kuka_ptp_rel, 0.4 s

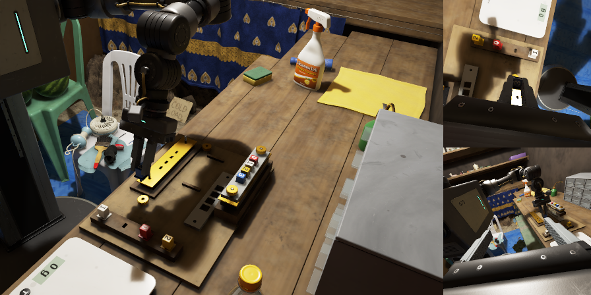R joints 32 61 11 127 -65 51 -98, 364 -262 332, -4 98 -20, 100 3 -2, 110. L joints 96 31 -92 109 -64 3 -86, 520 91 117, 10 -40 -91, -97 -24 0, 17. Torso joints 623. Camera 1031 -273 655, -49 62 -61, 76 65 5

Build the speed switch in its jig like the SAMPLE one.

R: PTP_REL {A1 0.03, A2 -0.05, A3 -0.01, A4 0.13, A5 0.03, A6 -0.10, A7 0.12}
L: PTP_REL {A1 -1.27, A2 10.95, A3 -0.13, A4 8.43, A5 0.06, A6 -0.50, A7 -2.98}
L: GRIP(0.0)
